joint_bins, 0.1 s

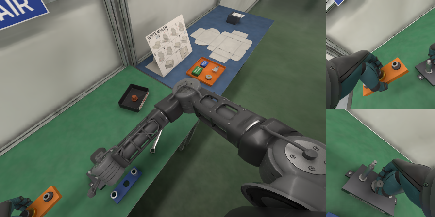R joints 70 25 -97 107 30 -80 92, 487 0 50, 0 0 -100, 100 1 0, 18, tips 15 28 124, 24 61 125, 6 61 125, -10 43 56. L joints 69 65 -74 131 46 -77 68, 485 214 193, 3 0 -100, -100 -2 -3, 44, tips 15 -14 125, 24 -73 125, 7 -74 126, -10 -43 56. Torso joints 399. Base. Camera 204 -55 701, 35 -43 -83, -78 -63 0

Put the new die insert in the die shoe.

128 127 128 128 128 128 128 12 128 114 132 129 133 130 128 134 131 128 128 128 128 128 128 128 128 128 128 78 128 128 128 128 128 128 128 128 128 128 128 128 128 128 128 128
